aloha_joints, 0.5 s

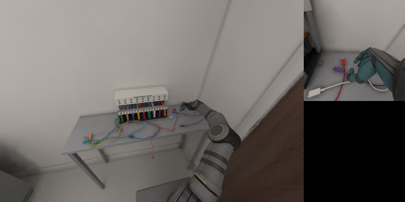R joints 59 59 47 66 -15 27 11, 640 -245 921, 29 45 -85, 84 -54 0, 11, tips 14 23 91, 14 56 92, 6 37 62. Torso joints 516. Base. Camera 24 142 1504, 79 -17 -59, -21 -98 0
[1.024, 1.035, 0.819, 1.154, -0.264, 0.470, 0.197, 0.13, 0.014, 0.023, 0.091, 0.014, 0.056, 0.092, 0.006, 0.037, 0.062, 0.516, 0.000, 0.000, 0.000]

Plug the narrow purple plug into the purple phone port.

[1.025, 1.034, 0.819, 1.155, -0.264, 0.469, 0.198, 0.13, 0.014, 0.023, 0.091, 0.014, 0.056, 0.092, 0.006, 0.037, 0.061, 0.516, -0.009, 0.015, 0.000]
